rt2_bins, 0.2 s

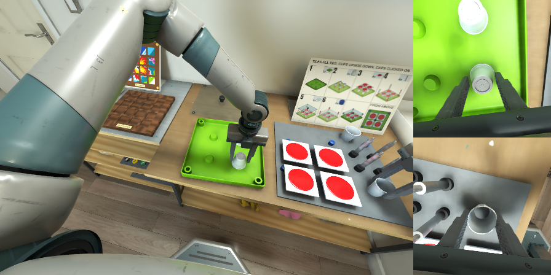R 456 -554 55, 0 1 -100, -100 1 0, 55. L 498 -62 45, -1 0 -100, 0 -100 0, 56. Base. Camera 131 10 587, 64 11 -76, 17 -99 0

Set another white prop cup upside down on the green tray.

0 128 128 130 128 128 128 150 128 128 129 128 128 128 144 128 128 128
